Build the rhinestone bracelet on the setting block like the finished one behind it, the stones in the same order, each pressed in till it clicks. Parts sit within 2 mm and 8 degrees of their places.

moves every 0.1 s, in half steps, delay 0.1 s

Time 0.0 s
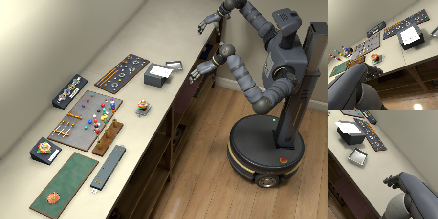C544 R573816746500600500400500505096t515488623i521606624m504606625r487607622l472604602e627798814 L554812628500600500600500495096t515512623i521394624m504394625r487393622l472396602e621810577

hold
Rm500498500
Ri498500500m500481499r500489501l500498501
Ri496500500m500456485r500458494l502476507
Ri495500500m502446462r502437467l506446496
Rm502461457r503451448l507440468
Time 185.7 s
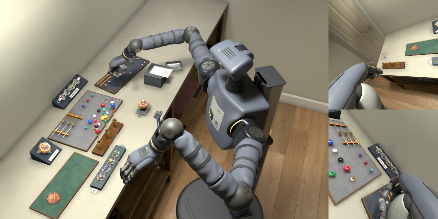C544 R438827652497600500400497497001t518534607i519556608m507545565r490542557l478541552e539779682 L482764444500600500596500528096t515512623i521394624m504394625r487393622l472396602e562762417

R533446413
R534448414499502498500
R537452415499504498500
R537454415
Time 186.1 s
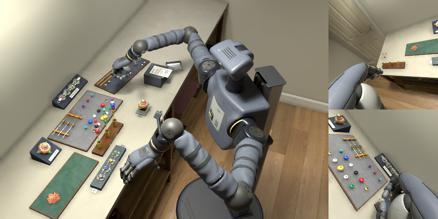C544 R445816633496600500400496499001t518534607i519556608m507545565r490542557l478541552e537779682 L482764444500600500596500528096t515512623i521394624m504394625r487393622l472396602e562762417

R537454415500502500500
R537458411499504498500
R534464406499506498500
R528472402e416490461 Le498500501
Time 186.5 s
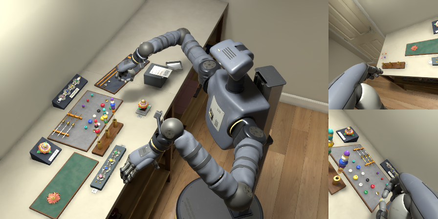C544 R454806614496600500400496503001t518534607i519556608m507545565r490542557l478541552e527779679 L482764444500600500596500528096t515512623i521394624m504394625r487393622l472396602e562762417

R520480399500504500500e407486447
R513490398500506500500e404484436
R505502395499508498500
R496508395499508498500
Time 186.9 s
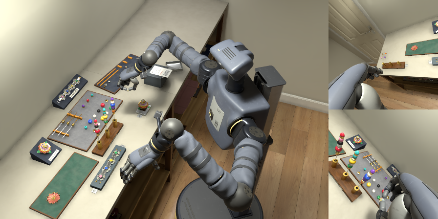C544 R458803592496600500400496507001t518534607i519556608m507545565r490542557l478541552e507777668 L482764444500600500596500528096t515512623i521394624m504394625r487393622l472396602e562762417

R489516396499508498500
R484524399500508500500
R480530401500508500500e436498400
R479532401500508500500e448484403
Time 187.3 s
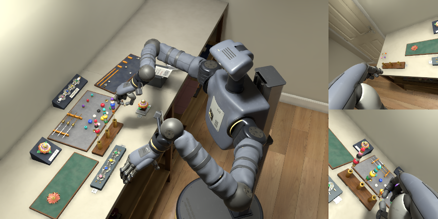C544 R455807569497600501401497513001t518534607i519556608m507545565r490542557l478541552e488776647 L482764443500600500596500528096t515512623i521394624m504394625r487393622l472396602e562762417

R476534405499510503500e457490407
R473538409499510503500e464502404
R471542409500510500500
R470544410500510500500
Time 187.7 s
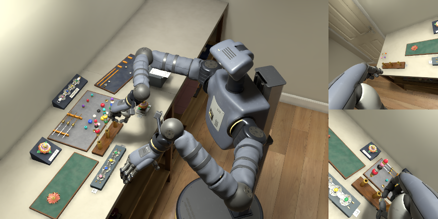C544 R449815548497600501402496521001t518534607i519556608m507545565r490542557l478541552e478775626 L482764443500600500596500528096t515512623i521394624m504394625r487393622l472396602e562762417

R468546411498510501500
R466548412498510501500
R467550414498510501500
R466552416498510501500e504520407
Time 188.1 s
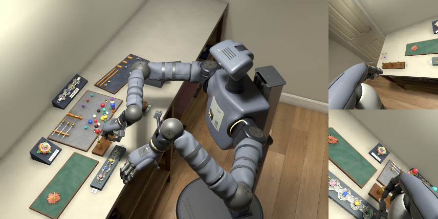C544 R442825528497600501404497528001t518534607i519556608m507545565r490542557l478541552e474780604 L482764443500600500596500528096t515512623i521394624m504394625r487393622l472396602e562762417

R467554418498510501500
R469556426499510503500
R473558435500508500500
R477550453500504500500
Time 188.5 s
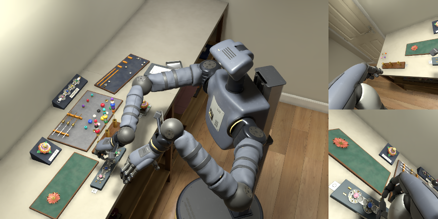C544 R435837511497600502407497536001t518534607i519556608m507545565r490542557l478541552e476785583 L482764443500600500596500528096t515512623i521394624m504394625r487393622l472396602e562762417

R487540473
R492526488
hold
hold
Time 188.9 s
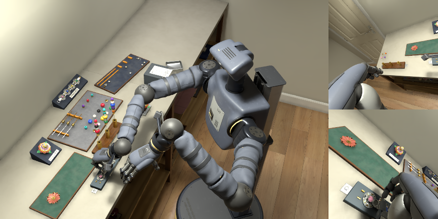C544 R433845505497600502407497537001t518534607i519556608m507545565r490542557l478541552e480790573 L482764443500600500596500528096t515512623i521394624m504394625r487393622l472396602e562762417

hold
hold
R501510502
R501520502498502501500
R500522500
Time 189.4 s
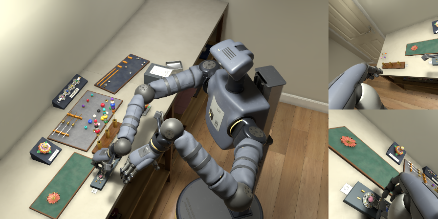C544 R433845505497600501407497537001t518534607i519556608m507545565r490542557l478541552e480791573 L482764443500600500596500528096t515512623i521394624m504394625r487393622l472396602e562762417

R500520500
R502516499
R500512500
hold
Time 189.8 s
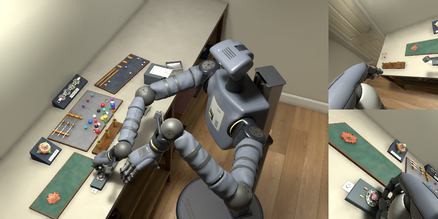C544 R433850505497600501407497537001t518534607i519556608m507545565r490542557l478541552e480793573 L482764443500600500596500528096t515512623i521394624m504394625r487393622l472396602e562762417

hold
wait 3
R501500502
hold
hold
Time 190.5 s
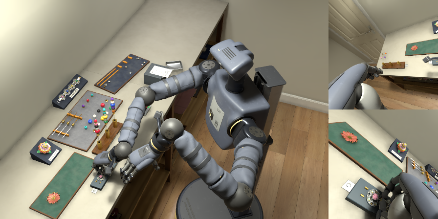C544 R433850505497600501407497537001t517534606i519556608m507545565r490542557l478541552e480794573 L482764443500600500596500528096t515512623i521394624m504394625r487393622l472396602e562762417

hold
Rt500502499i500498500
Rt500499500i500499500
Rt500498500i500502500
Rt500497500i500503499
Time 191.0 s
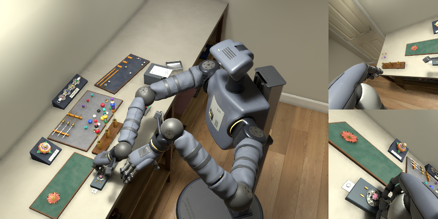C544 R433850505497600501407497537001t517534606i518556608m507545565r490542557l478541552e480794573 L482764443500600500596500528096t515512623i521394624m504394625r487393622l472396602e562762417

Rt500498500i499505500m500500502r500499502l500499501
Rt500500501m500499505r500499504
R501496502t500501500m500499507l501498503
R501490502l501499506
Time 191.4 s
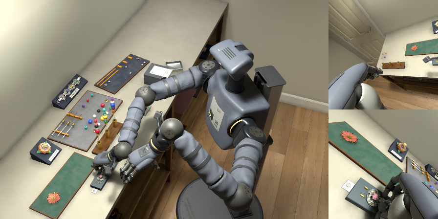C544 R433851505497600501407497537005t517532607i518561608m507544567r490541559l478541553e480794573 L482764443500600500596500528096t515512623i521394624m504394625r487393622l472396602e562762417

R500488500r500500502
R500494500m499500502r500500502
Rr500500502l500500502
Rm500500502r500500502
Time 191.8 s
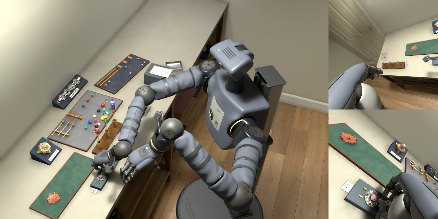C544 R433849506497600501407497537004t517533606i518561608m506544573r490541563l479540559e480793574 L482764443500600500596500528096t515512623i521394624m504394625r487393622l472396602e562762417

Rr500500502
Rt500505500i501495500m500500501r500499502
hold
Ri501494500
Ri500494500
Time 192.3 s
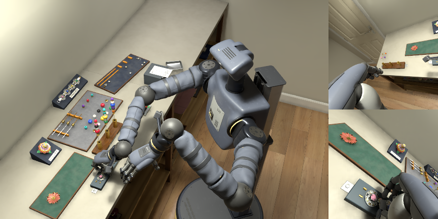C544 R433849506497600501407497537000t517537606i519557608m506543574r490540566l479539560e480793574 L482764443500600500596500528096t515512623i521394624m504394625r487393622l472396602e562762417

Ri500495499
Rt500501500i500496499
Rt500503500
Rt500504500
R501502502t500505500i500499500
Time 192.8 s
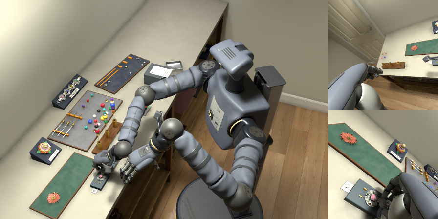C544 R433849506497600501407497537000t517539607i519552608m506543574r490540566l479539560e480793574 L482764443500600500596500528096t515512623i521394624m504394625r487393622l472396602e562762417

R501504502t501502498i501497498m500500499r500500499l500500499
R501508502i501496498m500500497r500501498l500500498e499496498
R503512501t501504497i501494497r500500497l501500497
R502514499t501511494i502490494m500500497r500500497
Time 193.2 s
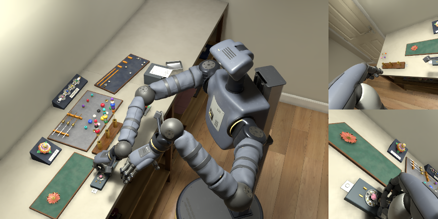C544 R433850506497600501407497538000t518540606i520551607m506543573r490540565l478539559e480793574 L482764444500600500596500528096t515512623i521394624m504394625r487393622l472396602e562762417

R500518500t502516490i503486490m500500497r500500497l501500498
R501518502i503486491m500500497r500500497l500500498
R501518502m500500497r500500497l500500498
Rm500500497r500500497l500501498
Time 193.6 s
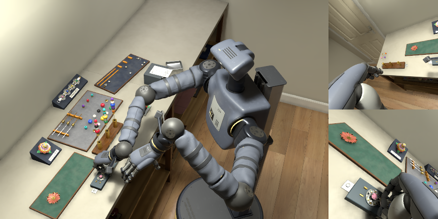C544 R433850506496600500407496538000t517541605i520551606m506543569r490540561l479539556e480793574 L483764444500600500596500528096t515512623i521394624m504394625r487393622l472396602e562762417

Rm500500497l500501498
Rm500500497r500501498l500501498
R501510502t502513493i502488493m500500499r500501499l500500499
R501496502t501505497i501497497m500500502r500500502l500500502
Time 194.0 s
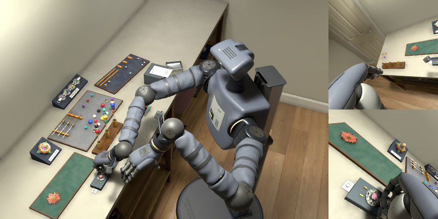C544 R433850506496600500407496538000t518541605i520551606m506544565r491540558l479541553e480793574 L482764444500600500596500528096t515512623i521394624m504394625r487393622l472396602e562762417

R502482504t500495500i499508500m500500504r499499507l501499506
R504466507t500491501i498512501m500500506r499499505l500499505
R511452522500498500500t500491502m500500506r500500503l500500503
R521442543500494500500m500500502r500500502l500500502
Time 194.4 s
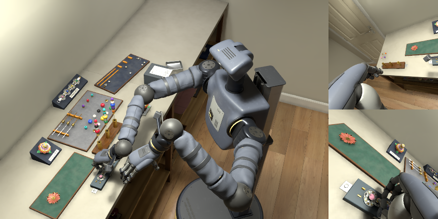C544 R433847506497600501407497537000t518537605i519558606m506543569r490540563l479540557e479791575 L482764443500600500596500528096t515512623i521394624m504394625r487393622l472396602e562762417

R529440564500492500500m500500502r500500502e477464576
R533440577502492499500m500500502r500500502
R537442584502490499500
R540444587500488500500
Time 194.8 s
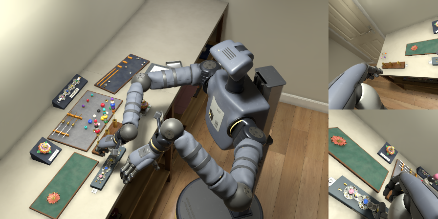C544 R439834519496600501406496533006t518531607i518563608m507543573r490540565l478539559e475784591 L482764443500600500596500528096t515512623i521394624m504394625r487393622l472396602e562762417

R539448590499488498500
R536450592501490497500
R536450592502490499500e515472595
R534452592502490499500e522472596
